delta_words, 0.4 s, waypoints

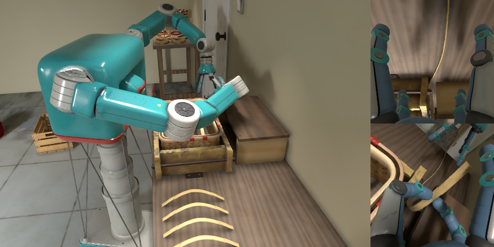R 125 483 1080, -20 51 83, 98 15 15, 6, tips 0 -9 112, 81 0 119, 0 10 112, -81 0 119. L 96 532 1287, 3 97 -24, 62 17 76, 126, tips 0 76 122, 77 0 122, 0 -74 124, -72 0 125. Base. Camera 628, -2 49 87, 100 3 0

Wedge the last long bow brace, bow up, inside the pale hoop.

R right 1 up 6 near 2 close 6t500505496i500500500m500496498r500500500 L left 1 up 2 cw 1 close 13t500485501i484500501m500513499r512500498 B500500500
